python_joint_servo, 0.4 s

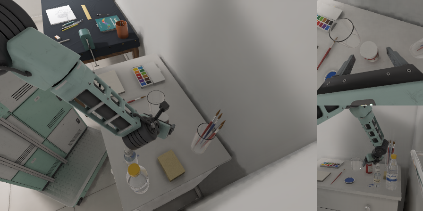R joints -18 59 -7 87 -106 -46 -128, 789 161 76, 7 65 -75, 99 -10 0, 92. Torso joints 737. Camera 888 -150 646, -20 55 -81, 94 35 1
arm.servo_j([-0.317, 1.031, -0.118, 1.512, -1.853, -0.800, -2.242])
arm.gripper.move(0.092)
torso.move(0.737)

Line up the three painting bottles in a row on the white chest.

arm.servo_j([-0.330, 1.081, -0.103, 1.475, -1.830, -0.774, -2.252])
